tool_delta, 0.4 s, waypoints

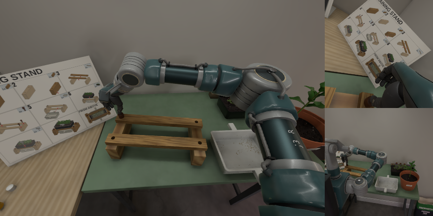R -191 344 362, -6 100 6, -90 -8 42, 30, tips 15 24 125, 21 69 125, 3 70 126, -13 70 121, -28 72 109. Base. Head -3 43. Camera 475, 0 68 73, 100 0 0

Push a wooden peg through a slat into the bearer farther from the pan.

R501499508t500500500m500500500r500499500l500500500 B500500500 E501500
